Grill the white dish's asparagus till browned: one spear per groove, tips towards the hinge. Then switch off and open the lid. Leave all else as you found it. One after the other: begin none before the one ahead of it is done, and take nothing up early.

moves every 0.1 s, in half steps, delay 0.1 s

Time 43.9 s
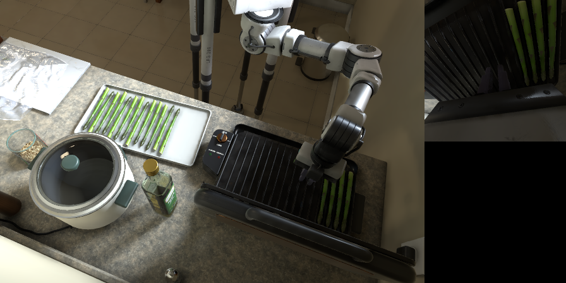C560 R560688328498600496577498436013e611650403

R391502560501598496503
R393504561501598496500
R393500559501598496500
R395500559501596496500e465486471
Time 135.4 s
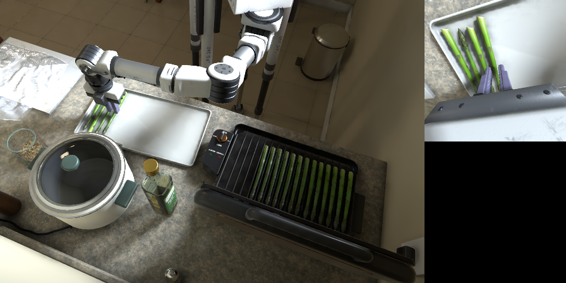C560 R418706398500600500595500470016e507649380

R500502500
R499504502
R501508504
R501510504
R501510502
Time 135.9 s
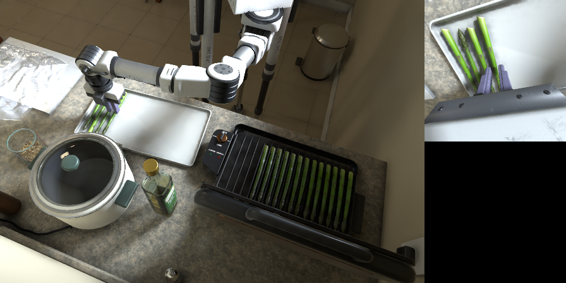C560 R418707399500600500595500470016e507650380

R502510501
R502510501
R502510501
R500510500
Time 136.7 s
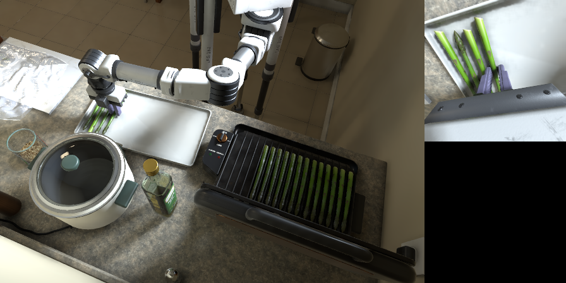C560 R419710399500600500595500470016e508651379

R500498500500500500497
hold
hold
hold
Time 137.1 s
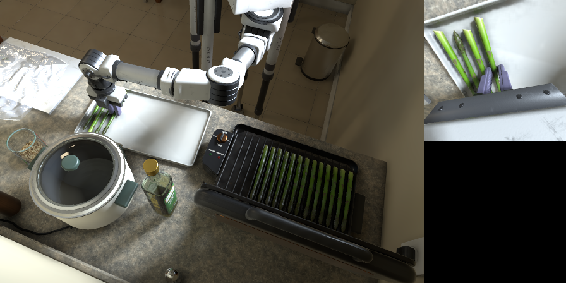C560 R419710399500600500595500470016e508651379

hold
R500500500500500500497
hold
R500500500500500500497
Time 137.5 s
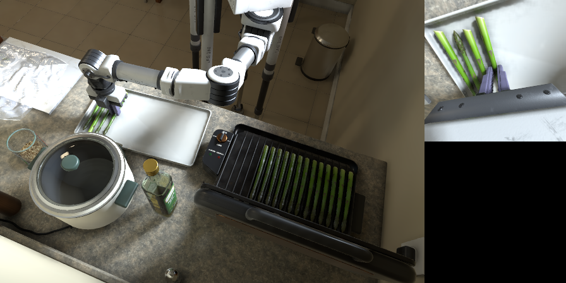C560 R419710399500600500595500470011e508651379

hold
hold
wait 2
R512476493
R532452482
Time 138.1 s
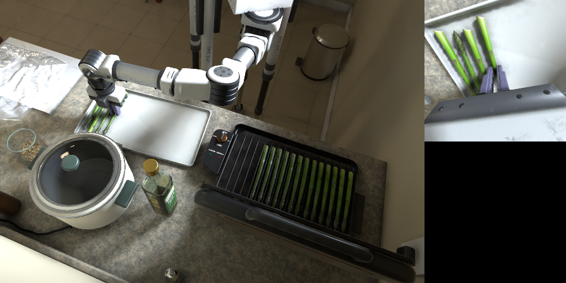C560 R419709399500600500595500470009e508650379

R569446462
R604460443500502500500
R623470429e628490468
R627470429498502499500e634494476
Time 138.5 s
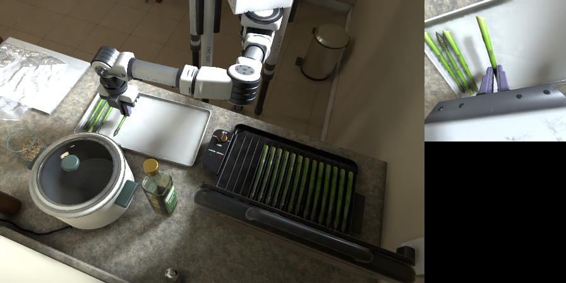C560 R440699387499600500595501469009e527646374

R626472430498504499500
R627472429498504499500
R627472429
R627472429498502499500
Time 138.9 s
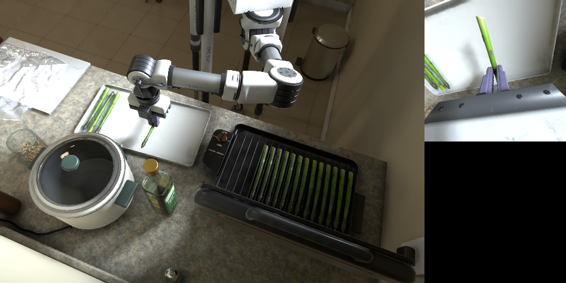C560 R462694374499600499594501467009e553645373

R626474430498504499500
R627478429498504499500
R629484429
R629492427498502499500e599522533
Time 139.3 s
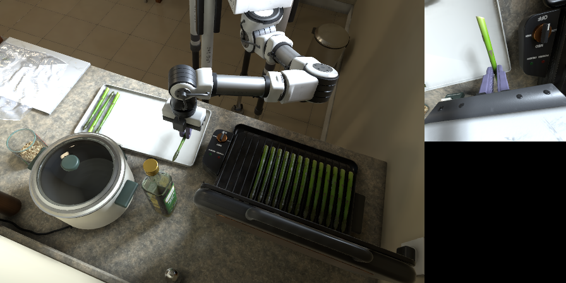C560 R487689360498600498594501465009e576646379

R629498427
R629502429498504499500
R629504429
R624504432498502499500
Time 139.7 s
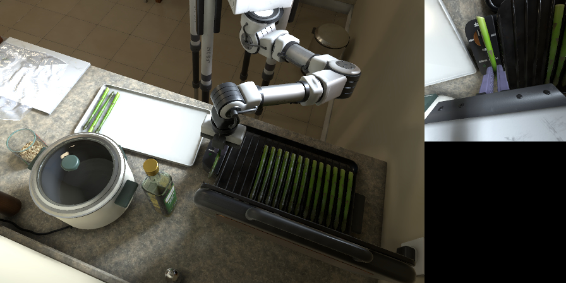C560 R513689346498600497593501463009e594651387

R605504441e549494539
R580502454e534478535
R545500475e515482519
R517500490
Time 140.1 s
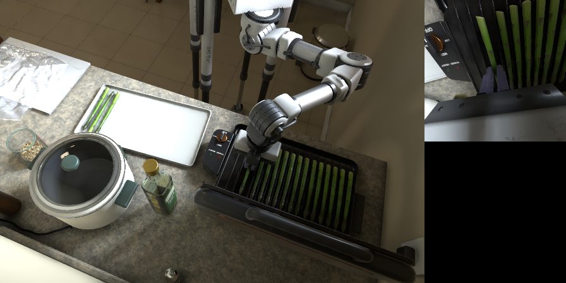C560 R529690336498600496593501463009e601649393

hold
hold
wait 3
R499504502
R501508502
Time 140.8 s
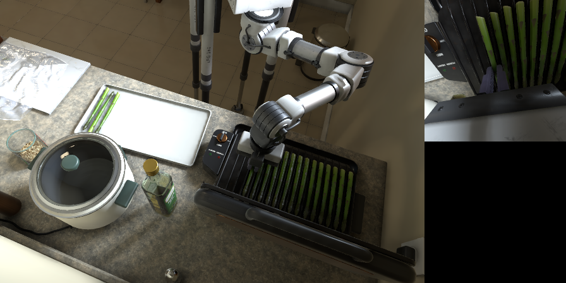C560 R530690336498600496593500463009e602649393

R503512503
R503512503
R501512502
R500512500
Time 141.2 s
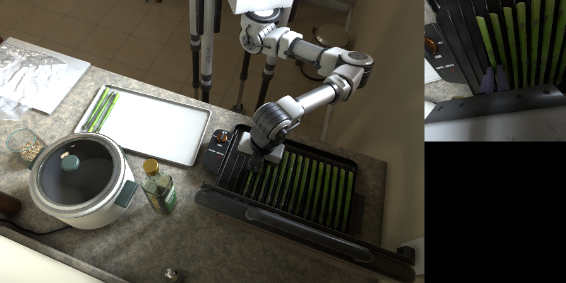C560 R530693337498600496593500463009e602650393

R500512500
R500512500500500500504
hold
hold
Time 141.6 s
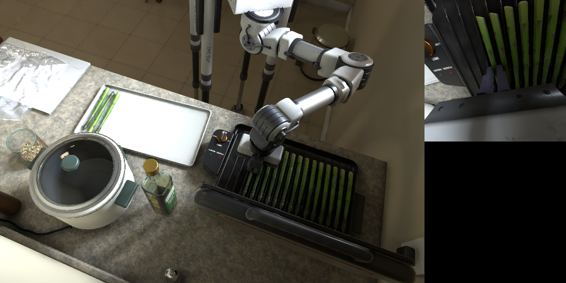C560 R530695337498600496593500463009e603651393

hold
hold
hold
R486478506
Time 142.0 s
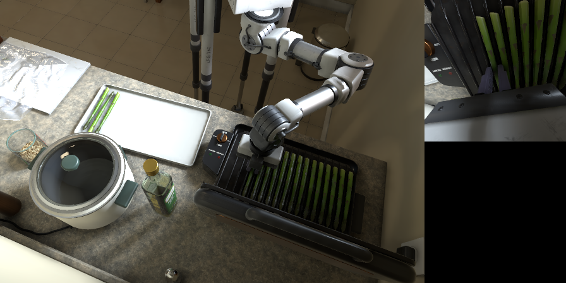C560 R530695337498600496593500463013e603651393

R468460516
R429462536
R398482551
R378496560
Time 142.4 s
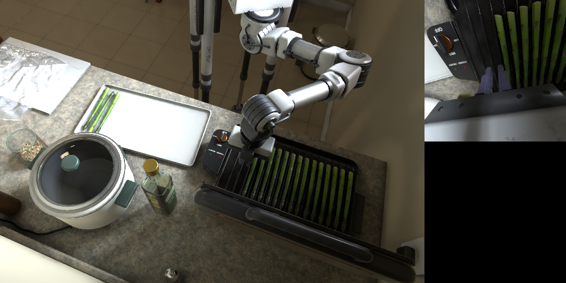C560 R518689343498600496593500463013e597646390

R376500562502498499503
R376500562
R376502562502498501500
R376506562502498501500e409488463
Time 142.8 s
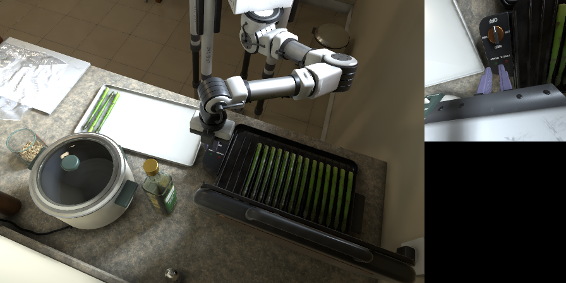C560 R493689355499600497593500464016e581642382

R378510562502498501500e402494465
R376516562502498501500
R378522560
R378526560502498501500
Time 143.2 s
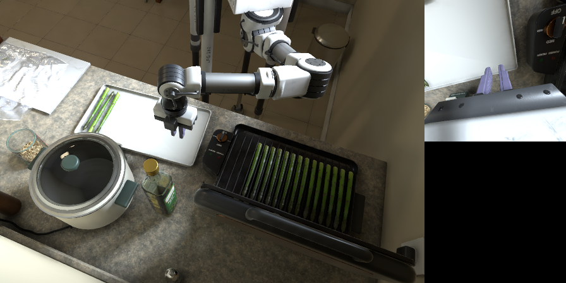C560 R466692369500600498594500466016e560640376

R380528561
R380528561502496501500
R380528561
R378528560
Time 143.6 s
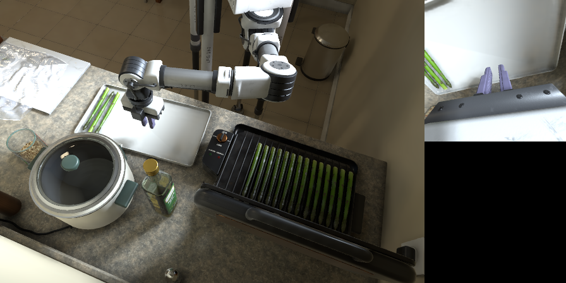C560 R445698380500600499595500467016e536641375

R378528560502498501500
R380528561
R385526558
R403522549
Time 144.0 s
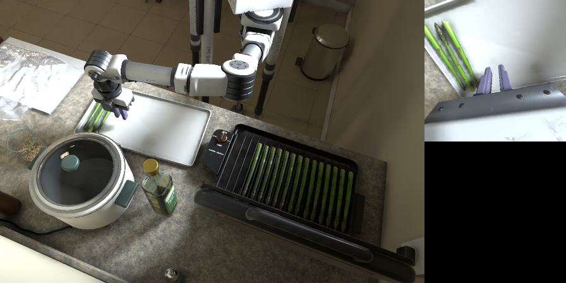C560 R421703393501600500595499468016e511645380

R427518537
R459510519
hold
hold
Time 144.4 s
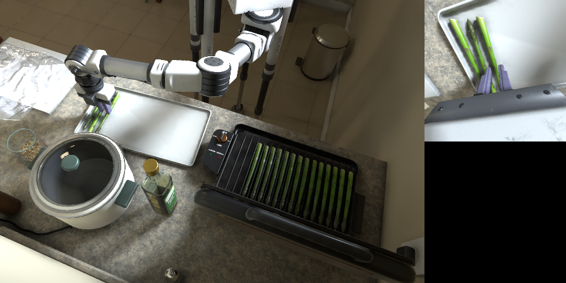C560 R411706398501600500595499468016e501647384

hold
hold
R500500500
R499504502
R501508504500498500500
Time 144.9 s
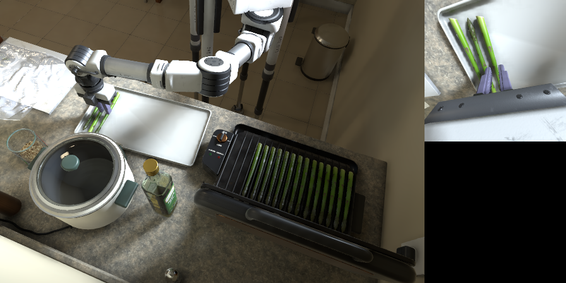C560 R411706398500600500595500468016e501647384

R500512506
R501512504
R501512504
R501512502
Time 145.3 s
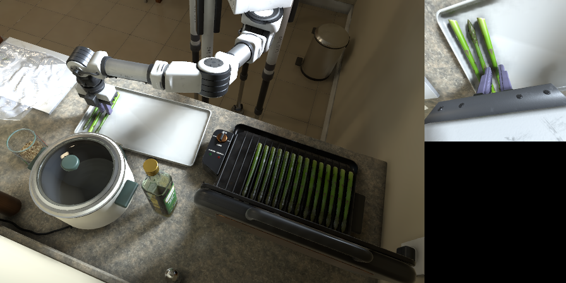C560 R412708399500600500595500469016e501648383

R500512500
R500510500
R500506500
hold
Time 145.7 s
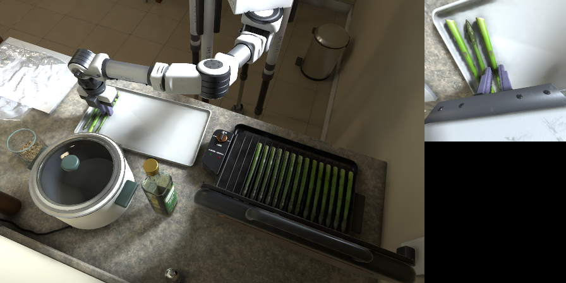C560 R412710399500600500595500469016e501649383

hold
R500500500500500500497
hold
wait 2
R500500500500500500497
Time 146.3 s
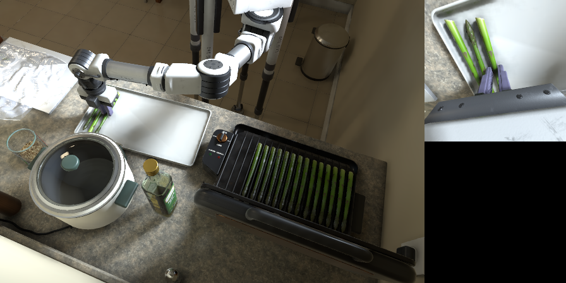C560 R412710399500600500595500469011e501649383

hold
R500500500500500500497
hold
hold
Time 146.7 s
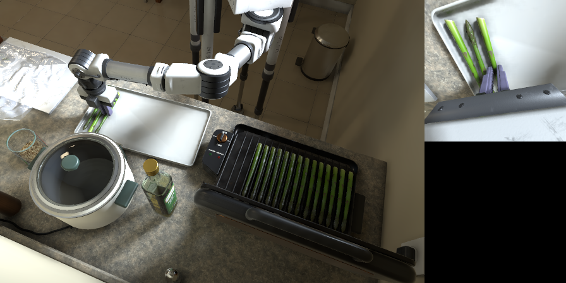C560 R412710399500600500595500469009e501649383

hold
R510476495
R525456486
R559450467
R593462452
R613470439500500500500e617484461
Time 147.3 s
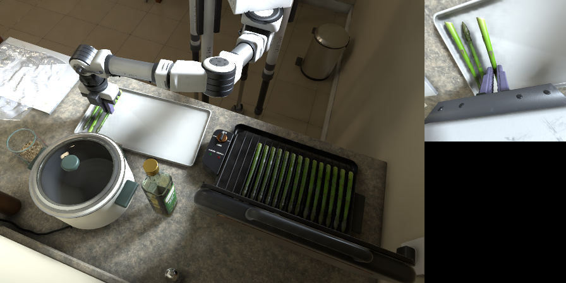C560 R419703395500600500595500469009e512644380

R616474438500502500500
R615474440498504499500e617510469
R618474438e615518475
R618474438498502499500e617516484
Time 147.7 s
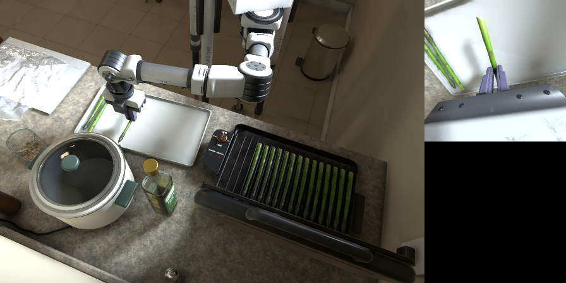C560 R442697383499600499595500468009e536644373

R616474438e615500498
R616474438498502499500e612496508
R616476438498504499500
R618482438
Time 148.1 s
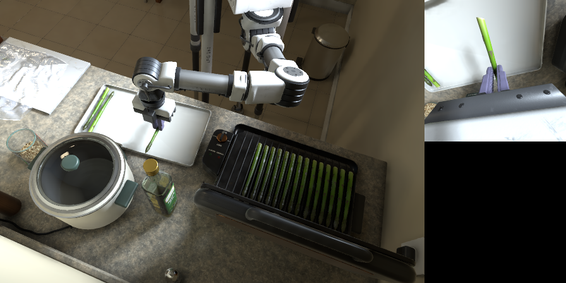C560 R468691368498600497594501466009e559644374

R618486438
R618492438498502499500e599498533
R618496436
R618500436498504499500
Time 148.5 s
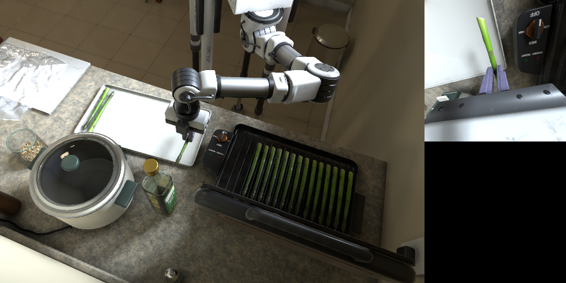C560 R489689357498600497594500465009e580645381

R618504436
R618504436
R615502440498500499500
R596502451
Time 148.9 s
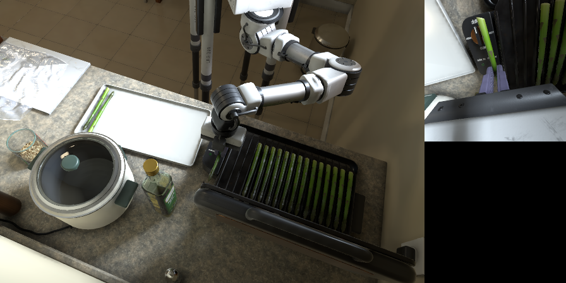C560 R512690344498600496593501463009e595649388

R571502464
R537502480
R515502492
hold
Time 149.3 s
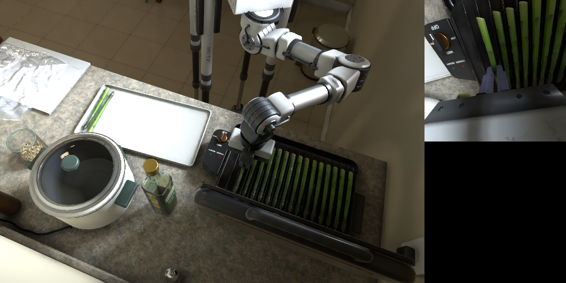C560 R525690338498600496593500463009e599650391

hold
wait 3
R500504500
R501508502
R503510503
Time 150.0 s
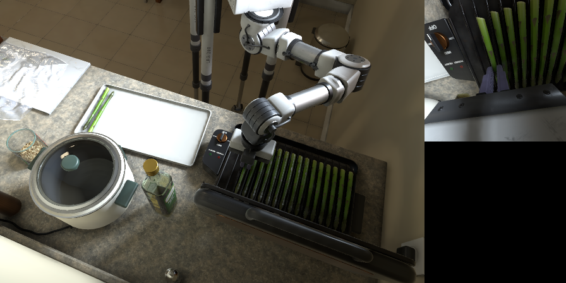C560 R525691338498600495593500463009e600651391

R503510503
R504510501
R502512501
R500512500
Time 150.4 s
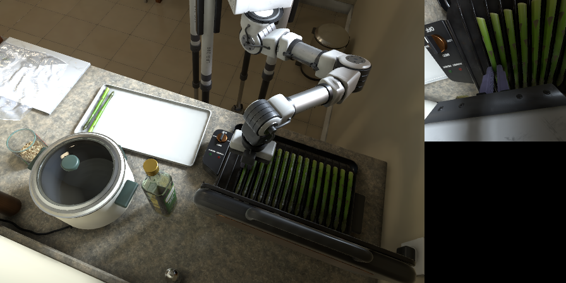C560 R525693339498600496593500463009e601652391

R500512500500500500504
hold
hold
hold
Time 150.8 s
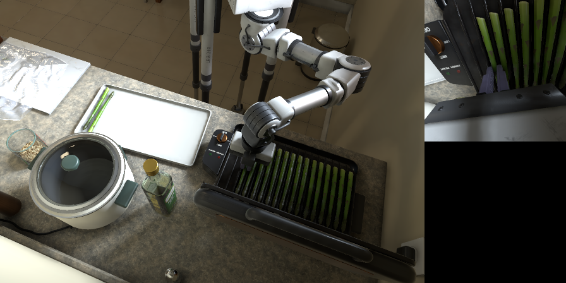C560 R525694339498600496593500463009e601652391

hold
hold
hold
hold
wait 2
